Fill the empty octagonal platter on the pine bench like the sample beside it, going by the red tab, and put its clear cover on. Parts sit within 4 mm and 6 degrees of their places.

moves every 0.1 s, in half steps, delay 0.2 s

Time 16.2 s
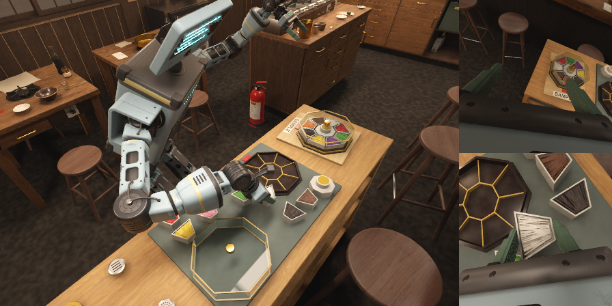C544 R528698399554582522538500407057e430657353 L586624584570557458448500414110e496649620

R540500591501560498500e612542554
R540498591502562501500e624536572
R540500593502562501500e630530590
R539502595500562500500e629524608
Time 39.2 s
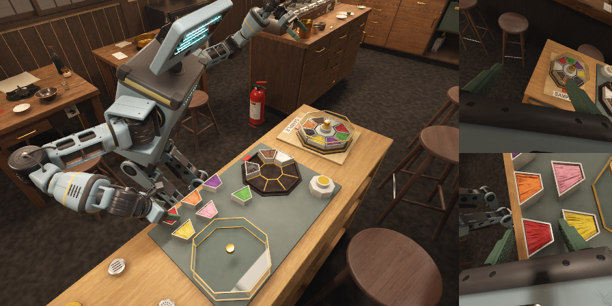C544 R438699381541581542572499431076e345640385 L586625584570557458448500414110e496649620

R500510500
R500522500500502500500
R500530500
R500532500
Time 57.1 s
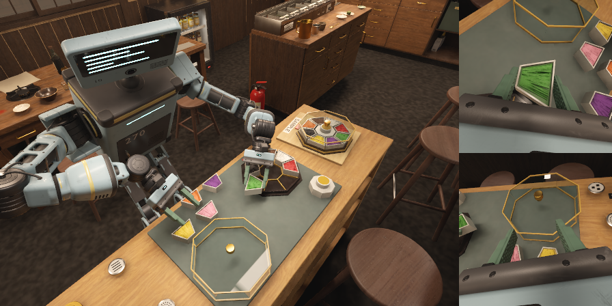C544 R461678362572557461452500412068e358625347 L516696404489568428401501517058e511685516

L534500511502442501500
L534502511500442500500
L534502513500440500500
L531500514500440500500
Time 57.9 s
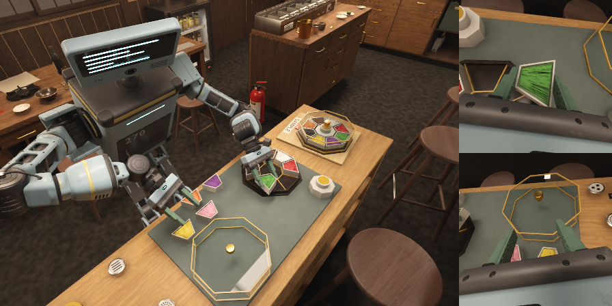C544 R461678362572557461452500412068e358625347 L530696409547568444424500435058e507690509

L530500520500440500500e523452467
L527502522500442500500e520450462
L527500522500442500500e517448459
L527500522500440500500e514446456
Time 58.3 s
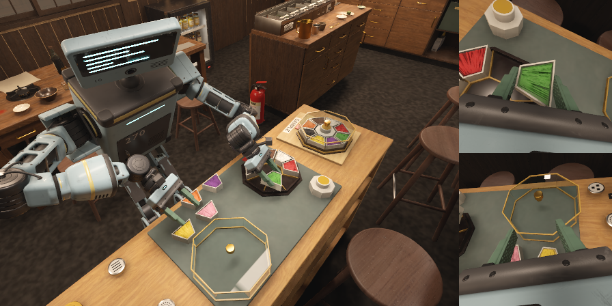C544 R461678362572557461452500412068e358625347 L536696413567568470459500409058e511682502

L525502521499440502500e508446453
L524500521499442502500e504448453
L522498520500442500500e500448452
L519500522500442500500e496450451
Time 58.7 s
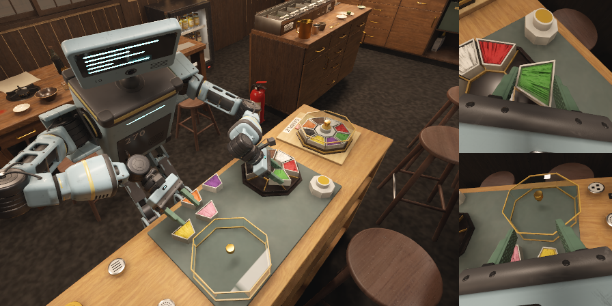C544 R461678362572557461452500412068e358625347 L542697418573568501502499400058e513670492

L520500520498442499500e492450450
L518500519498442499500e488448449
L516500519500444500500e484450450
L512498516500452500500e481458454
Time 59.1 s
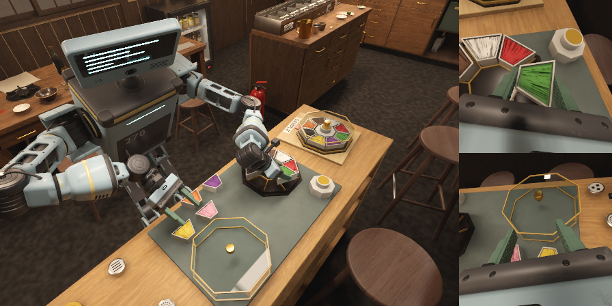C544 R461678362572557461452500412068e358625347 L546697422566568531543499410058e511660481

L510500511500462500500e481470464
L507500506498476499500
L503500503500488500500
hold
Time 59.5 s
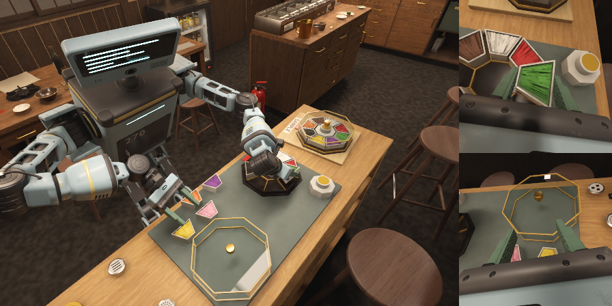C544 R461678362572557461452500412068e358626347 L549697425552568551571499429058e508653473

hold
hold
L500508500501502498500
L500516500502504499500e499498502
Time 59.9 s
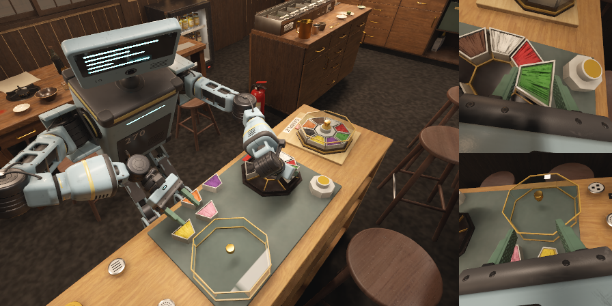C544 R461678362572557461452500412068e358625347 L549697425551568553573499431058e507653472

L500524500e498496499
L500526500e499496498
L498532499e497500497
L500528500
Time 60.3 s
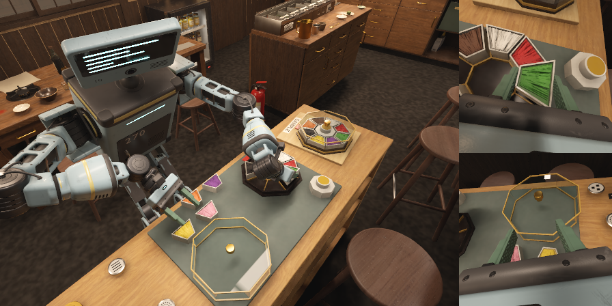C544 R461678362572557461452500412068e358626347 L549702425552567553571499430058e507653472

L500524500
L500520500
L500512500
L500506500
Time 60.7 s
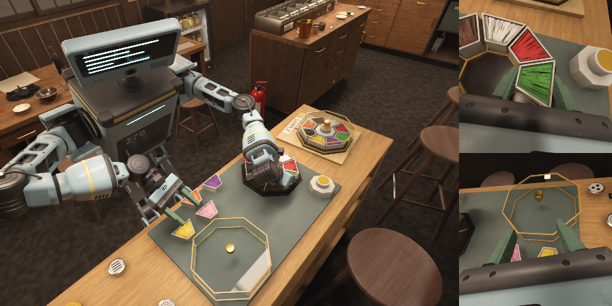C544 R461678362572557461452500412068e358625347 L549707425552567552571499430058e506655471

hold
hold
L500500500
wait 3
L500500500500500500510
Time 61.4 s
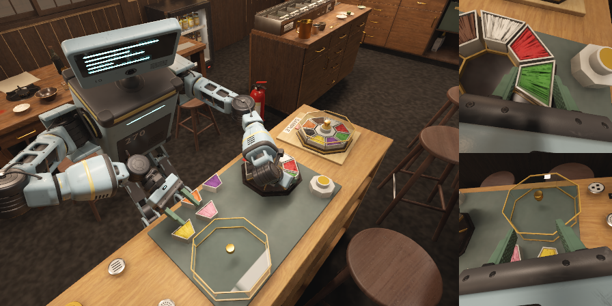C544 R461678362572557461452500412068e358626347 L549708425552567552571499430058e506655471

hold
hold
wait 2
R497492497 L500496500
R490482489 L500488500
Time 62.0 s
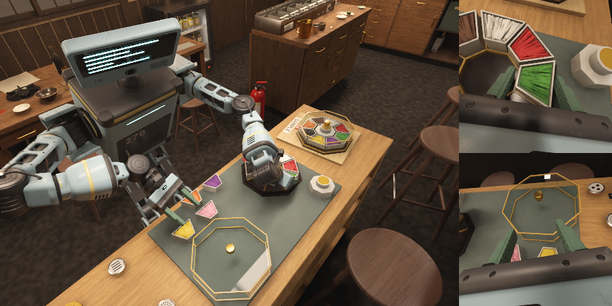C544 R461678362572557461452500412068e358625347 L549708425552567552571499430068e506655471

R473464470 L497464497500504500500e508470510
R453452450 L489438493499510502500e513446514
R432458428 L475420483498524501500e516420519
R419476415 L462416471497538503500e512404524
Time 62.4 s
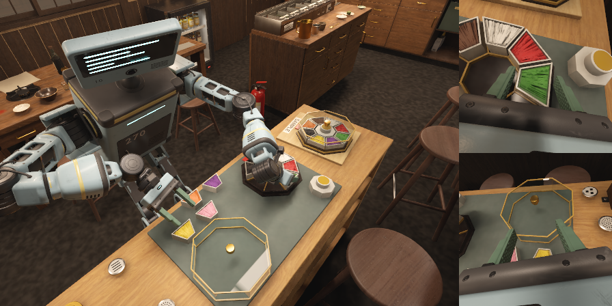C544 R456671356572557461452500412068e347623347 L549700424554568550569499427068e508649473

R411494406 L450428460497552505500e507404527
R411506406 L442446454498560508500e506430526
R423524416e411556524 L438468451498564508500e508458523
R436544429 L435490448498566508500
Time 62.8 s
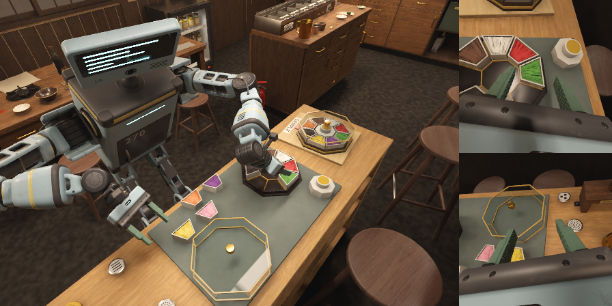C544 R437668338572557461452501412068e322629351 L538685417566570527538499408068e510630478

R457546452 L433500449500566508500
R477530476 L433500449500566506500
R492516492 L433502449500566506500
L431502449502566509500
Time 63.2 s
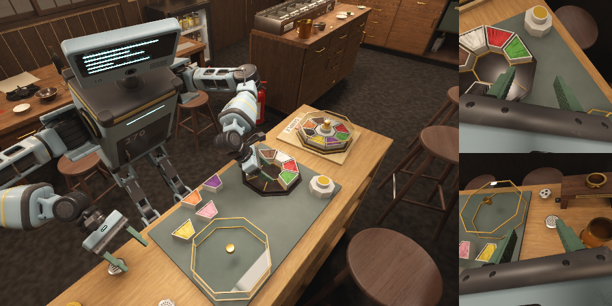C544 R427677327572557461452501412068e311638355 L524683406567574493490500401068e511627482

L426502450502566509500
L426502452502566507500
L426502452503566505500
L426502452505566505500
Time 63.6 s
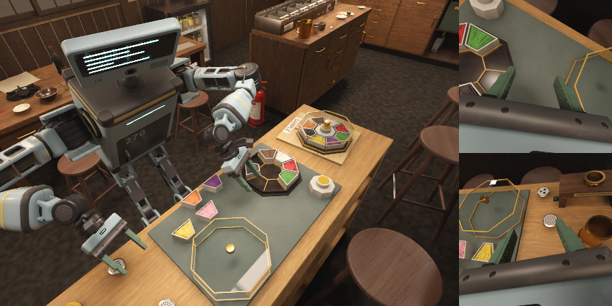C544 R427677326572557461452501412068e311638355 L508684395552577465444500417068e512627484

L423504453505566505500
L423508455505568505500e497510489
L422514457505568503500e494510484
L422516457505566503500e492516477
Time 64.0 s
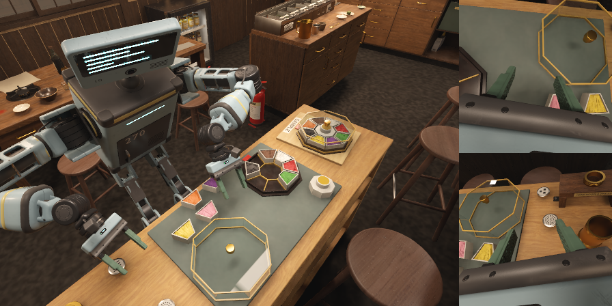C544 R427677327572557461452501412068e311638355 L491685385528581448411501454068e512629482

R501500498 L424520459506566502500e487520470
L423524461508568502500e483524462
L423520461506568500500e478522459
L423526463506568500500
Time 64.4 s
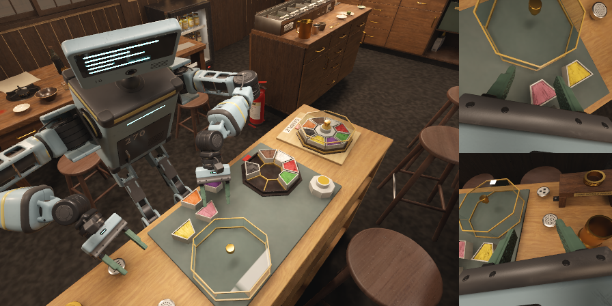C544 R427677326572557461452500412068e311638355 L475688376499584445400501502068e509633476

L425518464505566497500
L426524466505566497500
L435520471503558497500
L448520476503546497500
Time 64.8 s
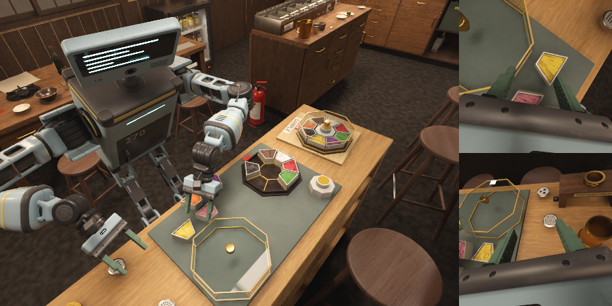C544 R427677326572557461452500412068e311638355 L458694369476586456413501549068e502640465

L469514486502530499500
L484508492500516500500
L495504497500506500500
hold
